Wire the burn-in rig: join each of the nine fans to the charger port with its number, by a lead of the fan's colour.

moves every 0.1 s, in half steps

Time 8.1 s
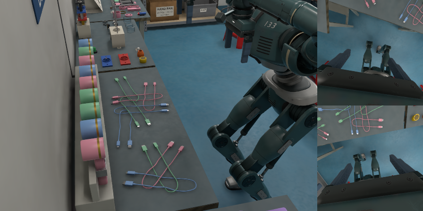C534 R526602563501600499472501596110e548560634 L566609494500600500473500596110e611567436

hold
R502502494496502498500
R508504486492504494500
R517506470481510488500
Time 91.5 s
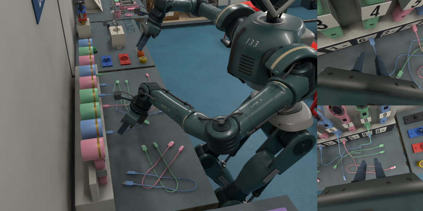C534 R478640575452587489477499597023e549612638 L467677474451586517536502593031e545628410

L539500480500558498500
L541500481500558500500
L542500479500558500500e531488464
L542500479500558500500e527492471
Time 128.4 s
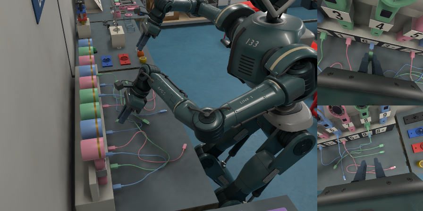C534 R478640575452587489477499597023e549612638 L464670480448584487478501598012e537631426

L481500504498498508500
L493500503
hold
hold
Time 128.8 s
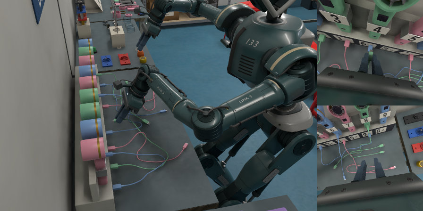C534 R478640575452587489477499597023e549612638 L462670480446583487478501598012e536631427

hold
L486498497
L471496493e491486510
L461492491500500502500
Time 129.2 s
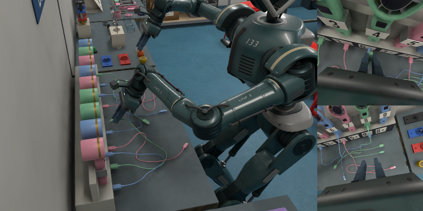C534 R478640575452587489477499597023e549612638 L458669479446583486478502598012e535630428

L461492491
L470496495
L481498496
L484500496
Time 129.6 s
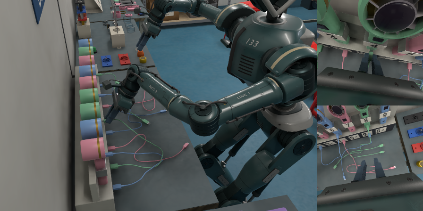C534 R478640575452587489477499597023e549612638 L452668478445583486478502598012e534629431

L482500496
L479500495
L475500494
L475500494
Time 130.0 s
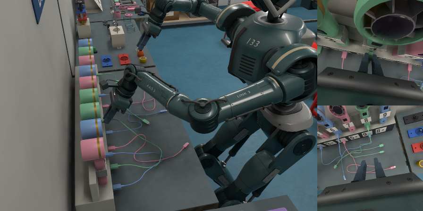C534 R478640574451587489477499597023e549612638 L451668478447584486478502598012e533628433

L479500493
L494500499
L504500501
L508500502
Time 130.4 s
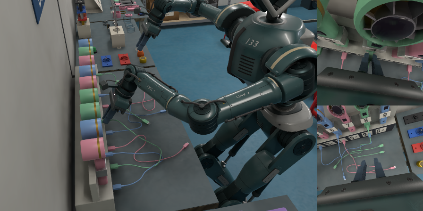C534 R478640575452587489477499597023e549612638 L450668478445583486478502598012e533628432

hold
hold
L506498501500500498512
hold
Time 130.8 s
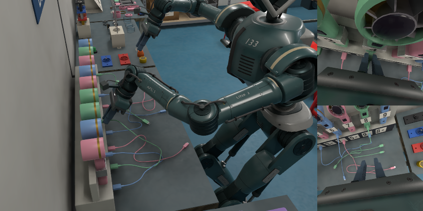C534 R478640575452587489477499597023e549612638 L451668478445582486478502598017e534629432

hold
hold
L502500500
L512486503500504500500
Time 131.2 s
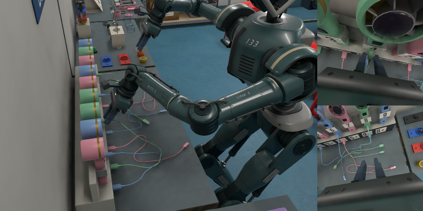C534 R478640575452587489477499597023e549612638 L452668478445583487478502598024e534629432

L526472504500510500507
L543468502500520500500e515488454
L556476496500532500500
L565486494498546498500
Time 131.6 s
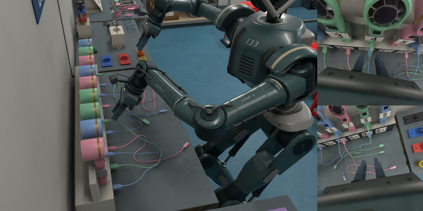C534 R478640575452587489477499597023e549612638 L461662478444583496496502600031e537627423

L567494493498554498500
L572500492498558498500
L576502491500558498500
L578500491500558498500
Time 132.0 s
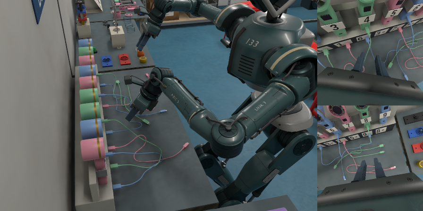C534 R478640574452587489477499597023e549612638 L476662476448584518536502593031e547628408

L578500489498560498500e555492439
L580502490498560498500e554488445
L580502490498558498500
L580502490498558498500
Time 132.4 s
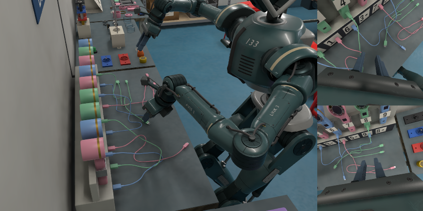C534 R478640575452587489477499597023e549612638 L493662474461585537571502570031e558627396

L581500488500558498500
L581500486500558498500
L581500486498558498500
L579504487498558498500
